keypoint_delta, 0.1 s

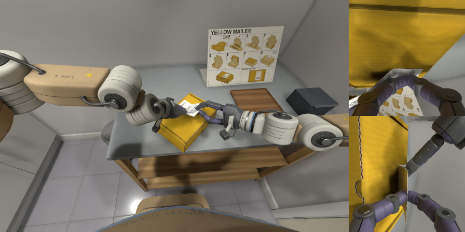R 92 374 322, -76 34 56, -25 -94 23, 0, tips 0 -6 145, 0 5 146. L 21 401 358, 40 67 63, -82 -4 56, 0, tips 0 6 144, 0 -4 145. Base. Head -5 52. Camera 1305, 0 79 62, 100 0 0

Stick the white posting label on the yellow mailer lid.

R500500500t500497500i500503500 L500503499500502499500502498t500474485i500536474 B500500500
